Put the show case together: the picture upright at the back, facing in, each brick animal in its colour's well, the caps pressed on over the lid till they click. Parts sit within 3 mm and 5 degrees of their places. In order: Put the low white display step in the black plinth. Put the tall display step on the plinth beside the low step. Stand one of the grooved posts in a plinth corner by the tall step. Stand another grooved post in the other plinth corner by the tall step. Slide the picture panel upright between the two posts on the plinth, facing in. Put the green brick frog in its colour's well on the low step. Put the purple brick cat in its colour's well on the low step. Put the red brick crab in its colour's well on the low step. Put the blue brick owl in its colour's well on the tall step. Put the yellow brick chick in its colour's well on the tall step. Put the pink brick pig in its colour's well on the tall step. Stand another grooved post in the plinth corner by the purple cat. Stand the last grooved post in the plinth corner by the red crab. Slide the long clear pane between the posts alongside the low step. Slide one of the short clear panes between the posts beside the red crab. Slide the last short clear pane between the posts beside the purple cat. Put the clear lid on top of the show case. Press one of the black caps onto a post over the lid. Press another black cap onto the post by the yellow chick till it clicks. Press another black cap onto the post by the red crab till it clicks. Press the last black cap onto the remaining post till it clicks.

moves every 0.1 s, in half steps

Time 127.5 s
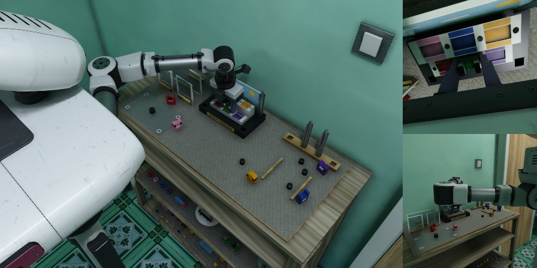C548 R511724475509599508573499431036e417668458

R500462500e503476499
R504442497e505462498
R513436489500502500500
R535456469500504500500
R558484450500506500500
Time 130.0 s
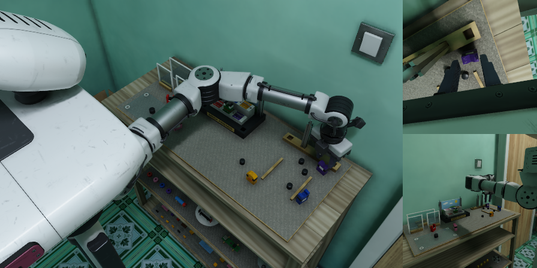C548 R583723414509599506556499417036e492665440

R500502500
R500510500
R500520500
R500532500
R500536500
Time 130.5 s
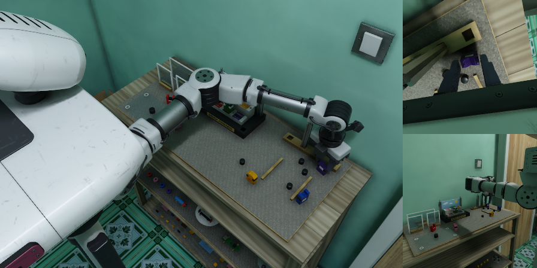C548 R583728414509599506556499417036e492667440

R500530500
R500518500
R500510500
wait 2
R500500500500500500464
hold
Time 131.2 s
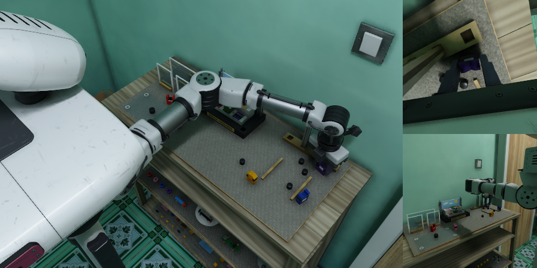C548 R583731414510599506556499417036e492670440

hold
hold
hold
hold
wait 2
R500482500e497484501
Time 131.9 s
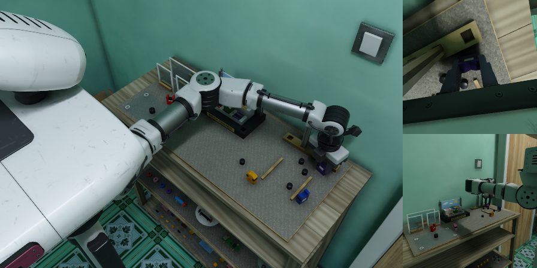C548 R583731414510599506556499417031e492670440

R500464500e495474502
R495446504e491470504
R486438513500498500500e486468508
R462438531500496500500e460468526
R437446552500494500500e435476542
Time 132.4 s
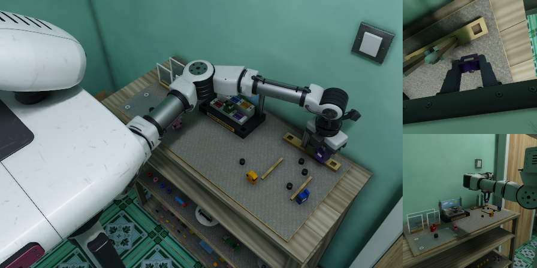C548 R577717418510599506557499418031e488662442

R418464569499492502500e417484550
R410478578499490502500e406484548
R408486579499490502500e399488545
R406486578500490500500e398494539
R408486579500490500500e397494532
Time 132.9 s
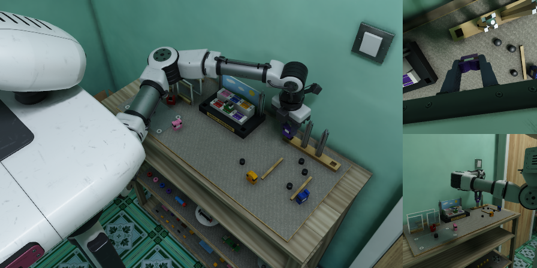C548 R554711438510599507564499423031e464658454

R408486579499490502500
R408486579499492502500
R406486578499492502500e399496512
R406490578500490500500
R409498577502490501500
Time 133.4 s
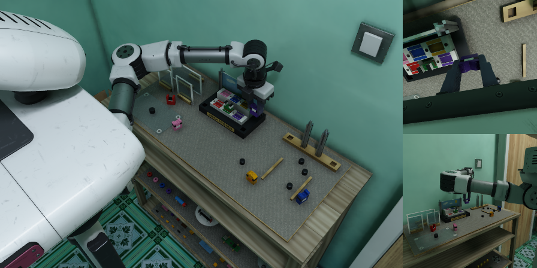C548 R532708456509599507570498428031e437658459

R424518565501492503500
R443534548499494502500e444518498
R469538526e469514499
R488530509
R499516502
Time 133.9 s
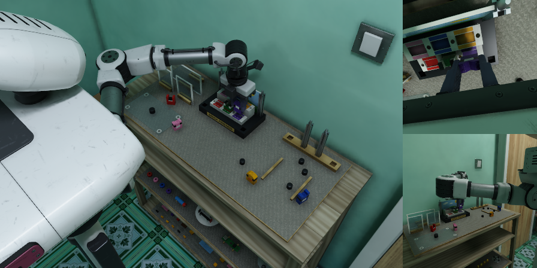C548 R519715467508599507573499431031e425662459

R500506500
hold
hold
R500510500501500498500
R500522500502500497500
R500526500
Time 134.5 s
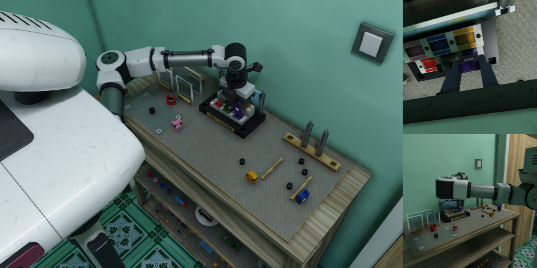C548 R519717467510599508573498431031e424664459

R500524500
R500520500
R500514500
R500508500
hold
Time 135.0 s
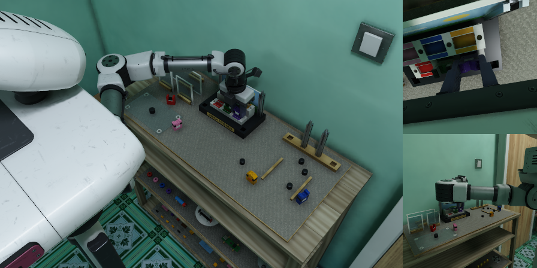C548 R519722467510599508573498431031e424667459

hold
R500502500500500500510
R500502500500500500506
hold
hold
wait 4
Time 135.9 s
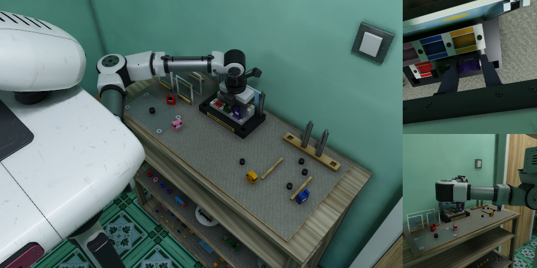C548 R519722467510599508573498431037e424667459

R500482500
R498462499e501474498
R491446504500498500500
R479444509499494502500
R447458525498486503500
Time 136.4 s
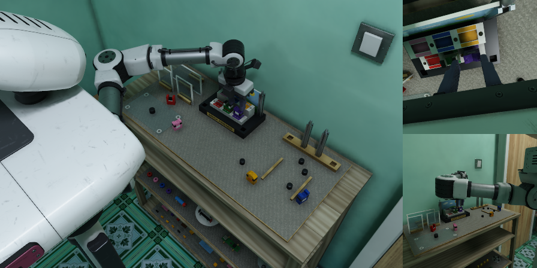C548 R517712468509599508574499433037e422661458

R418476539495478504507e434490486
R395488549494472503500e419494480
R387490554494470503500e420492476
R385490555494470506500e422492472
R386490553494470506500e427496471
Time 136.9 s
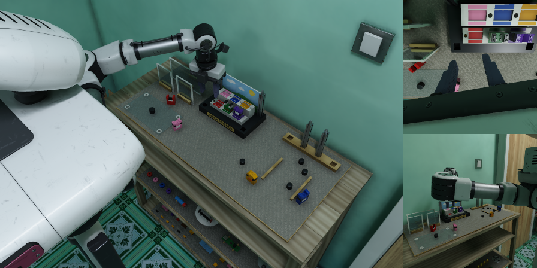C548 R491708480504600505588499452044e403659453

R386492553494470503500e432498469
R386496553494470503500e435504468
R395514549494472503500e447512472
R408538542494474503500e455516475
R431562533496482503500
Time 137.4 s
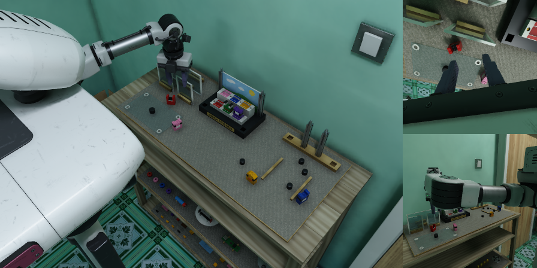C548 R466709492501600500597499474044e387661445

R453570522497488501500
R475558511
R491540504500498500500
R500518500
hold
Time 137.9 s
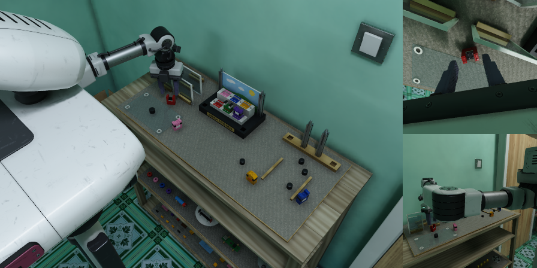C548 R457723496501600498598499482044e384668444

R500500500
hold
R500502500
R500518500
R500534500502498501500
R500538500e498512499
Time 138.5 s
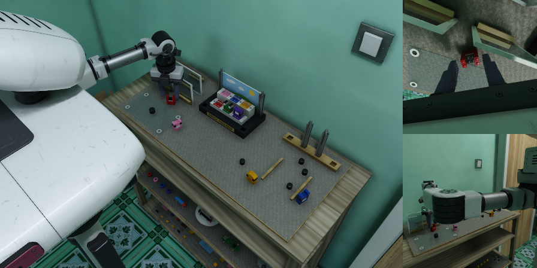C548 R457728496501600499598499482044e384670444

R500530500500500500500
R500518500
hold
hold
R500500500500500500460
R500500500500500500460
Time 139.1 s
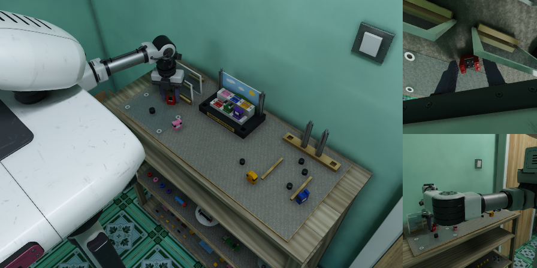C548 R457731495501600499598499482044e384671444

R500500500500500500460
R500500500500500500463
hold
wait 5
R500482500
R505460498
